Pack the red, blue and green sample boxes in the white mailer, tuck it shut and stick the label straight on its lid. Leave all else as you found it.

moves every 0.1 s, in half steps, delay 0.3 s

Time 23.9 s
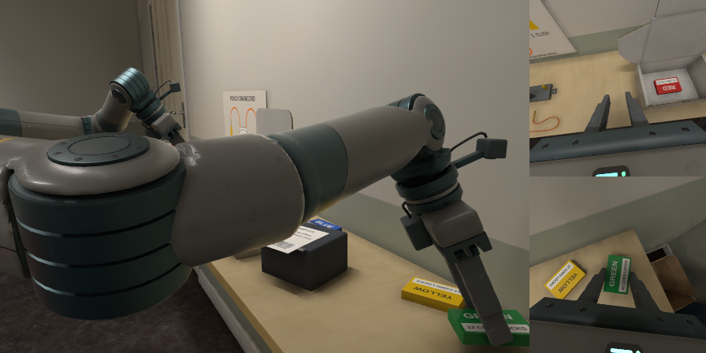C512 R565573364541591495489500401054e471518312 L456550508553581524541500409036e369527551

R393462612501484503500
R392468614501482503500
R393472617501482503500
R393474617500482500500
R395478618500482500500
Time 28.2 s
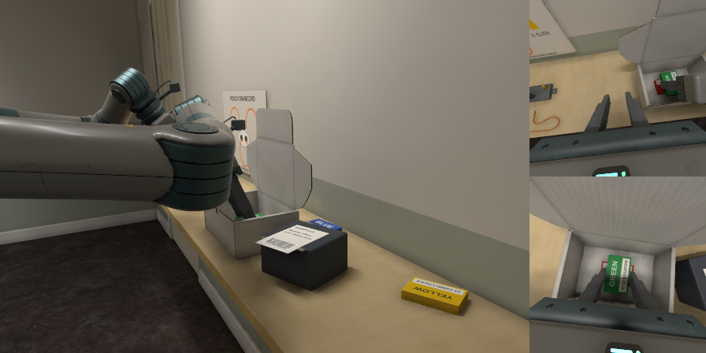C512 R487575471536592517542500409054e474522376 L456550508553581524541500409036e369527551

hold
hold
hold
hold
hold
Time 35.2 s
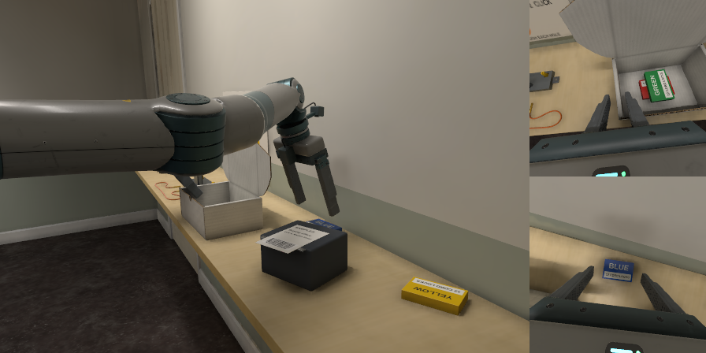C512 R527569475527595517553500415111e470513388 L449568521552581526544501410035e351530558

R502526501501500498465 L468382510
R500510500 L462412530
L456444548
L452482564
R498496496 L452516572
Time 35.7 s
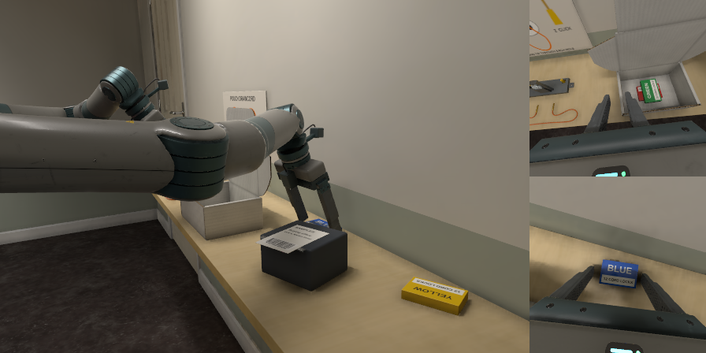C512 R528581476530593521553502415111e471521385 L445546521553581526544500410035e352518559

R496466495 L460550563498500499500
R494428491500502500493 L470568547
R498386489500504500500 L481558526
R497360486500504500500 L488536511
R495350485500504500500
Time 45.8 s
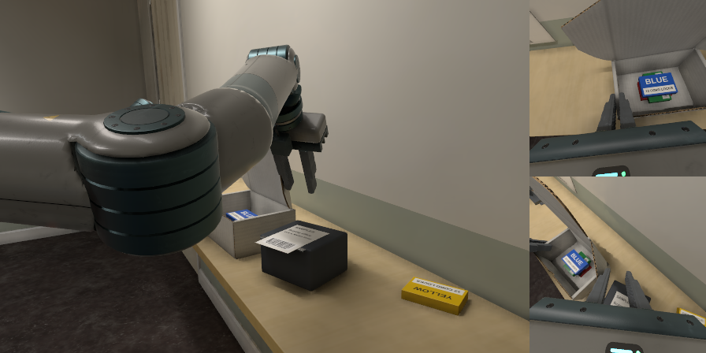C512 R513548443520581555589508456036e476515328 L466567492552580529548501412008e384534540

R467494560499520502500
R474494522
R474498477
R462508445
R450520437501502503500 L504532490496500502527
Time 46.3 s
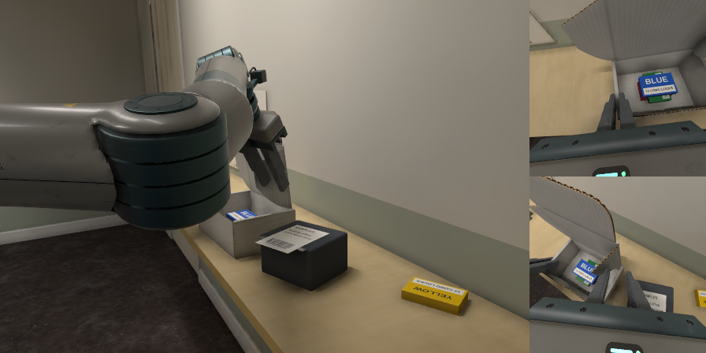C512 R502548452530582549576509436036e477513337 L466567492553580529547501412008e384534540

R450528459498512499500
R461532483496526495500 L503518495
R467528500494536491500 L493468496
R472528506493542489500 L485436498e506458509
R481532507493544489500 L489418510498508499500e496432521
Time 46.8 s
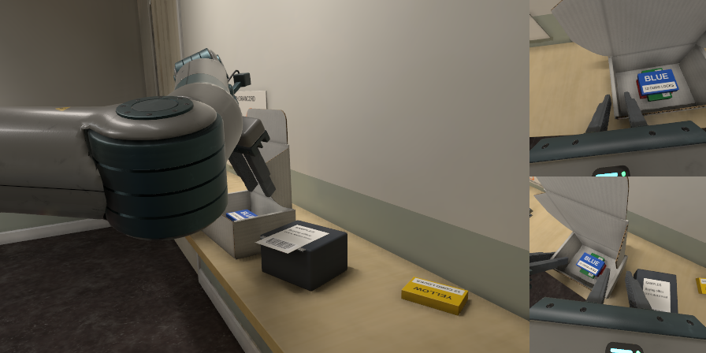C512 R495550445532582547574509433036e476514331 L467571491552581528547500412035e384536539

R491540504493542489500 L497414527497516501500e478424535
R498556503495532492500 L505428555497524501500
R504572505 L510442585494528501500
R508572505 L514458608496532500500
R507560504498502499464e496534507 L520464622494534498500
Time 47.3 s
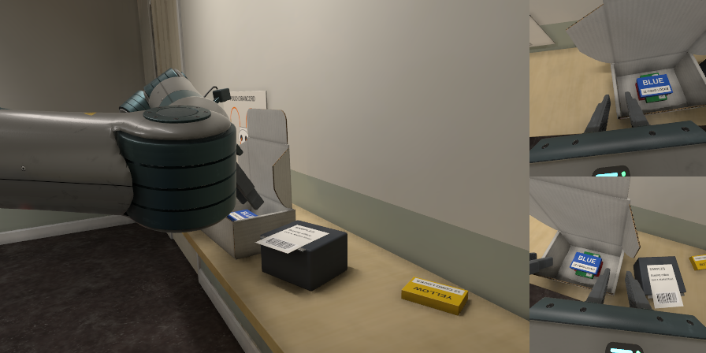C512 R490556446548581534555502417036e478516342 L466562492553581526545499411035e383528542

R503538502e498518499 L526472628494536498500
L534474626494536498500
R501514498500500500500 L550478615494536498500
L565482596495534497500
L580484567497532498500
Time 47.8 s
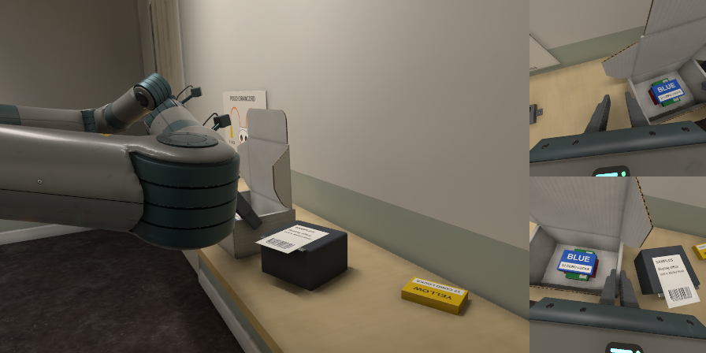C512 R492567447552581528548500412009e477522346 L469553511556582512526496403035e367521553

L587488538497530498500
L591488503497530498500
L584490473497528498500
L561494468498520499500
L535496475
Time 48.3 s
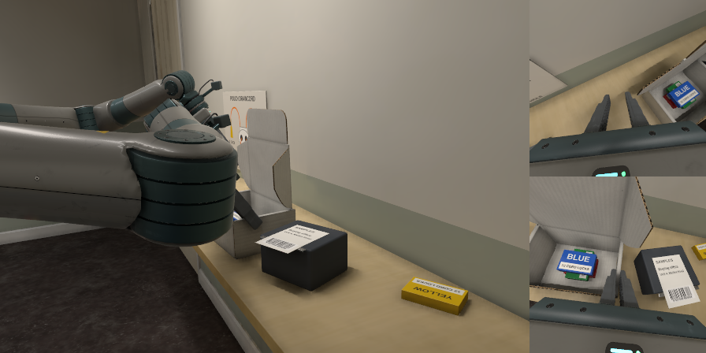C512 R492567447552581528548500412008e477521346 L481550529557582496504493400035e365519554

hold
L505498496501502498500
hold
hold
hold
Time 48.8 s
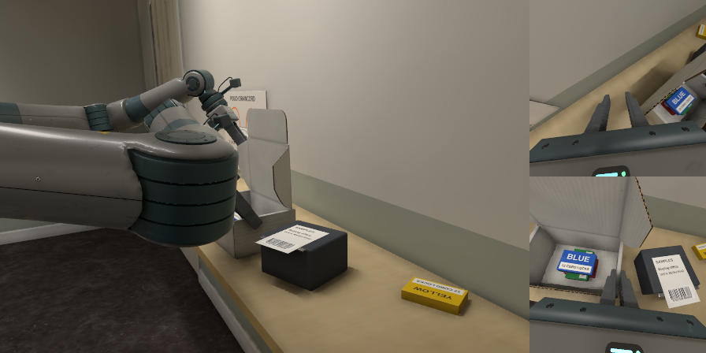C512 R492567447552581528548500412008e477521346 L492549525556582487491491401035e374519549

hold
hold
L498500499
L500502500
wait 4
L496488500
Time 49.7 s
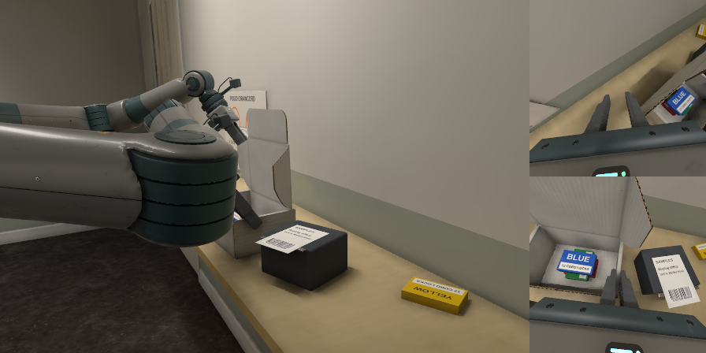C512 R492567447552581528548500412008e477521346 L492549525557581487490491401035e374519549

L489480498
L483480494
L474486488
L462494481
L449500475
L438504468500498500500
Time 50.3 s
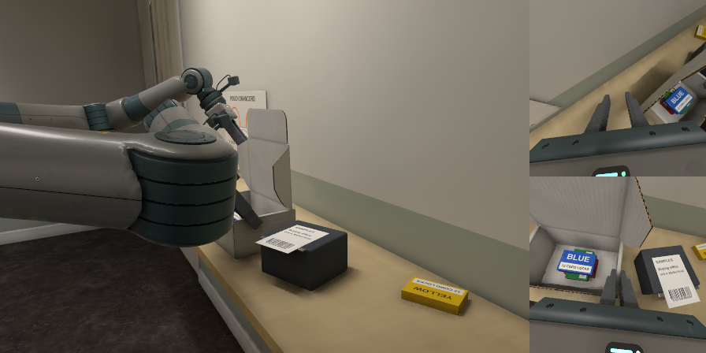C512 R492567447552581528548500412008e477521346 L491547525557581487490491401035e374518550

L431506459499494502500
L430508446499490502500
L434508432498484503500
L449508420498478503500
L466506412498474503500
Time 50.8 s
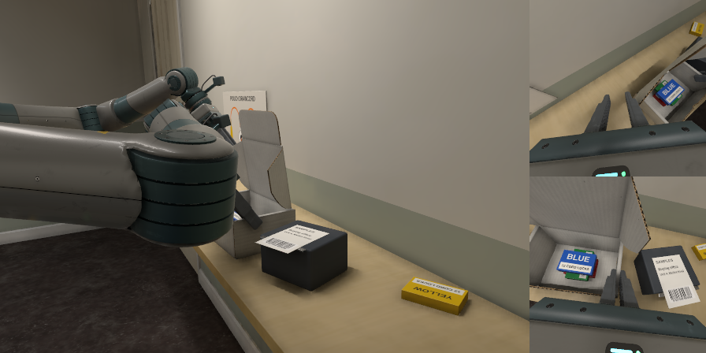C512 R492567447552581528548500412008e477521346 L481547520557581489492491401035e367519553

L488504410498474503500
L509498415498476503500
L528494423499482502500
L533492436499488502500
L503488462
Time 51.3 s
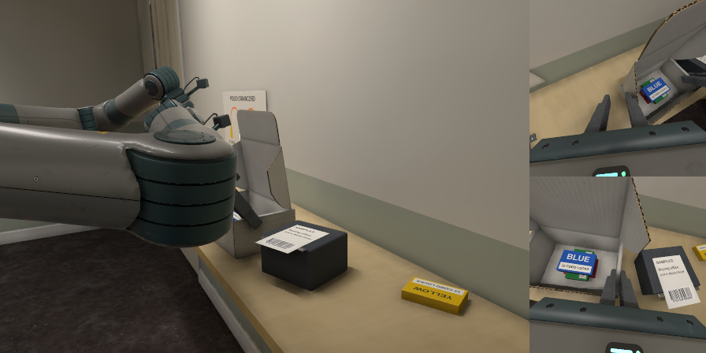C512 R492567447552581529549500413008e477521346 L473549505557582496507490401035e367520553

L465480487
L438454501
L431426501499498502525
L449402494498494506500
L480390487499486513500
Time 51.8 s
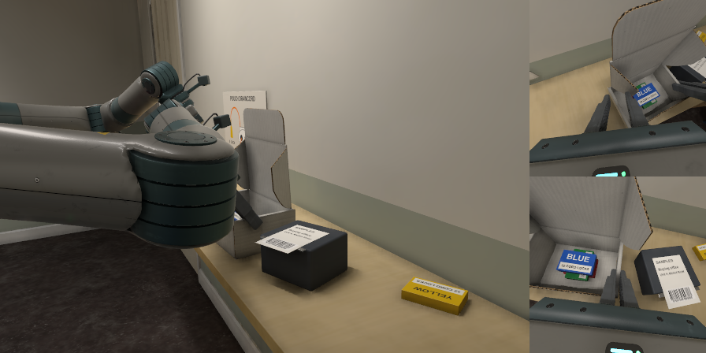C512 R492567447552581529548500413008e477521346 L473547497556583500515490402035e376519549

L520386480498480522500
L553388472499476528500
L579392465500474531500e620374401
L594396460500474531500e613358385
L601404460500474531500e599348373
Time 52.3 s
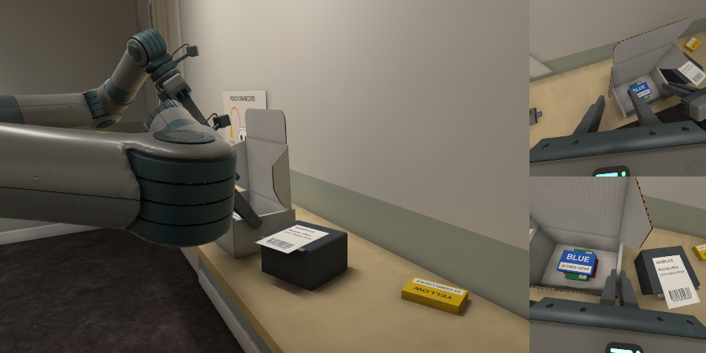C512 R492567447552581528548500412008e477521346 L468529495551586503522490403060e377508549

L605410462499474528500e598364356
L601432467500474526500e591396349
L595456473501476522500
L570480483500482514500
L543492492
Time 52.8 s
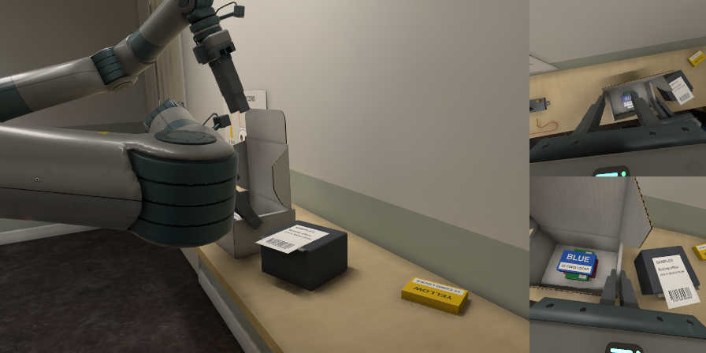C512 R492567447552581529548500412008e477521346 L486510488530595509540496408060e398482527

hold
hold
hold
hold
R499520497 L494514498
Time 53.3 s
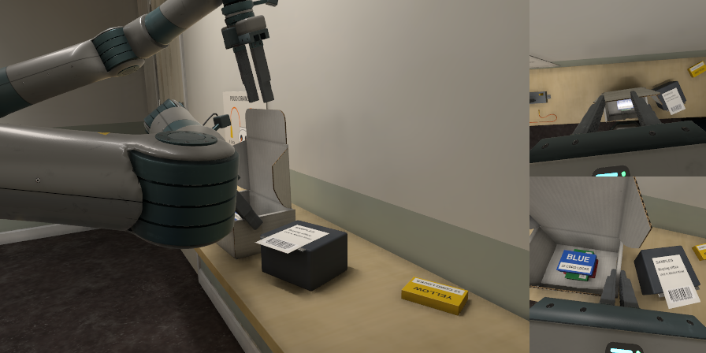C512 R492567447552581529548500412008e477521346 L497506486521597511548499412060e410473507

R499524497 L487528494502502501500
R499526497 L483532494
L482530491
L475526487501500498500
L467524481e483508530
L457534478501500498500e476502537
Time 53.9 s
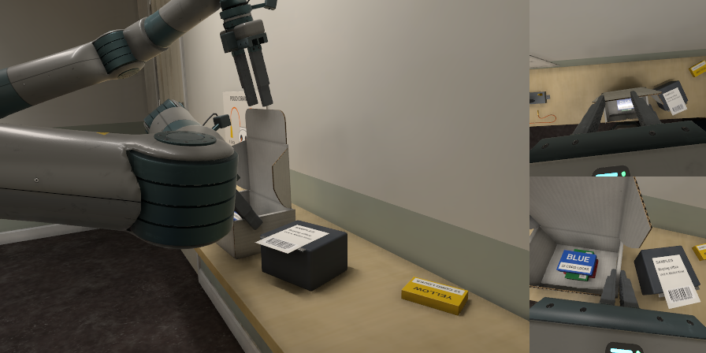C512 R492567447552580529548500412008e477522346 L496509485521597512548500412060e409475509

L452546474501500498500e474506541
L449560472501500498500
L447578471502500497500
L449588472502500497500
L451590473503500495500
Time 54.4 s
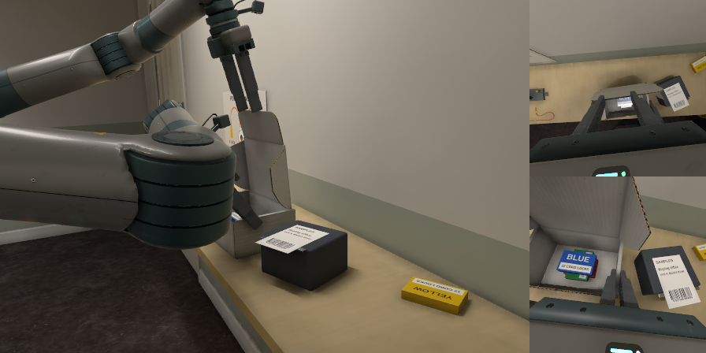C512 R492567447552580529548500412008e477522346 L489512481524596513548500412060e406475515

L459594479504500493500
L472598485505502492500
L493598496505502492500
L510590506504500493500
L526574514503500495500
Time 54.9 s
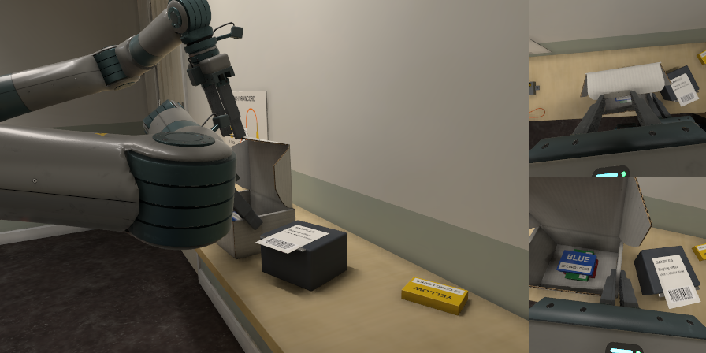C512 R492567447552580529548500412008e477522346 L480526476528595515548500412060e402483523

L529556518502500497500e502528504
L505532515
L469510509
L423494501
R499526497498500503527 L393482501
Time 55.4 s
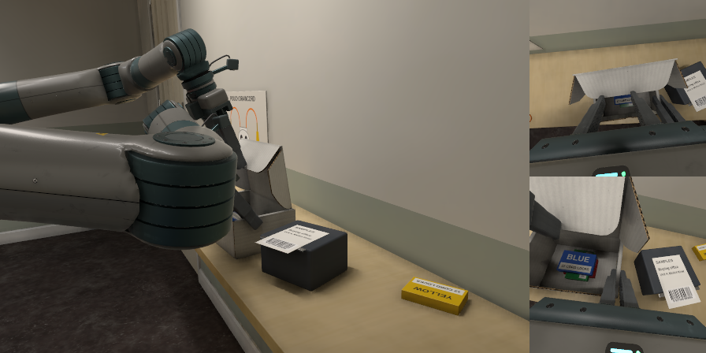C512 R492567447552580529548500412008e477522346 L481542477532593518548500412060e402492526

L395484524499508494500
R500500500 L411490555499516490500
R490464496 L433494590498524485500
R486440496500502500500 L452502617497528482500
R490428496505504508500 L471510631498530480500
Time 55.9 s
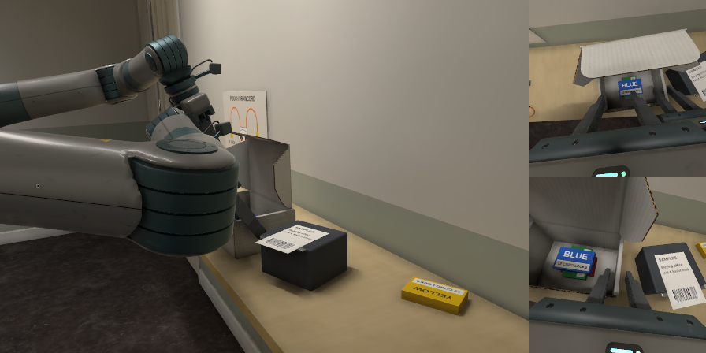C512 R492571447551581528548500412035e477524345 L470543478534592518547500412060e395491533

R492432497512508515500 L487514636498530480500
R498442496520514525500 L503512630498528480500
R500450493526518530500 L519512616499524483500
R504454490528520534500 L541508585498522485500
R507458488530520535500 L558506554499518487500
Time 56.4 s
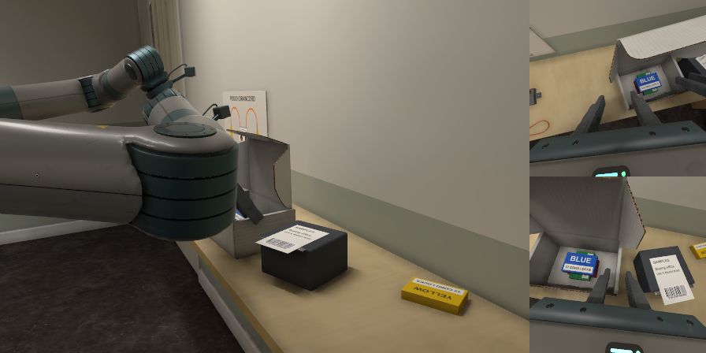C512 R491562446550582529547503412035e477519345 L461543499547588510531494405060e371498552

R510458485530520535500 L551504525499512490500e503512499
R513460482530520535540
R516458479530520535540 L513498501
R517456477532520535540 L503498499
R521456478532520535527
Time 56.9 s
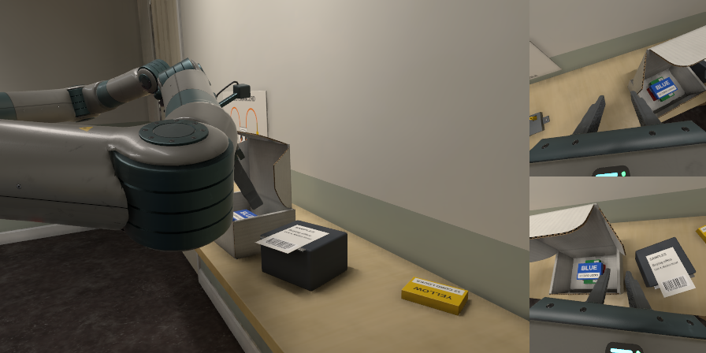C512 R491553445536585539532528409035e477519338 L468545515555583501516490402060e359504558

R526456478531520536500
R533458481530518535500e490510456
R540460485530518535500e491508461
R551468494530520535500e493514474
R558474509530520535500
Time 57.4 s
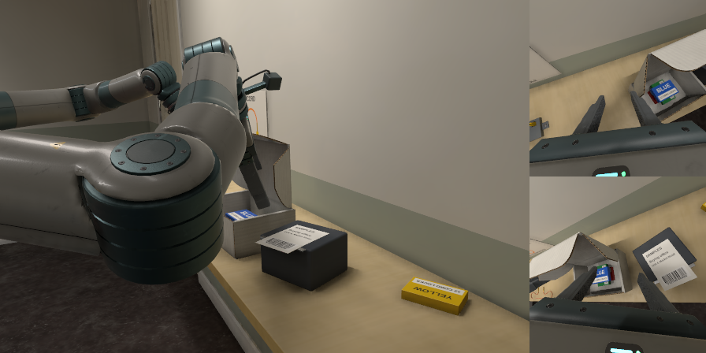C512 R495545441522583552511551415095e475521328 L470545515557582500515490402060e359504557

R564484526530520535500
R567490544531520534500
R555494566529520533500
R542494576527518529500
R525494561519514522500
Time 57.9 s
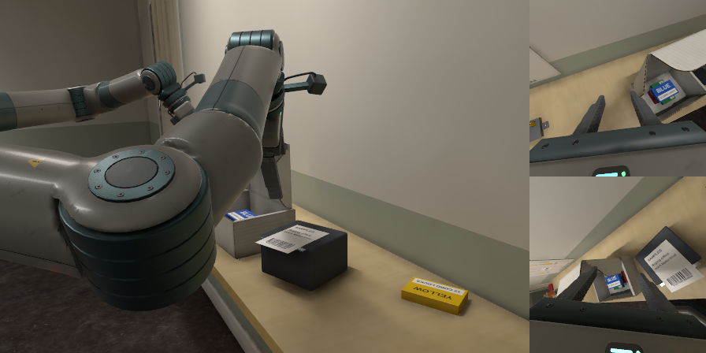C512 R505540441510575565486566426095e474524323 L470545515557582500515490402060e359504557

R513496536
hold
hold
hold
hold
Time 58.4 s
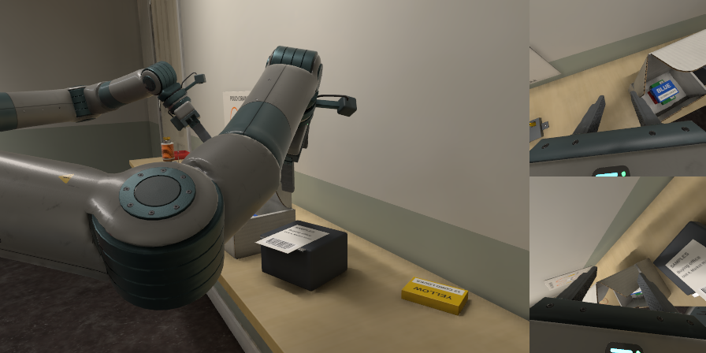C512 R513539453505566575467572439095e475528332 L470546515557582500515490402060e359504557

R494490513 L505496492
R488484523 L511494483
R482482529 L512494470
R476488527 L513494461
R475494524 L511496457
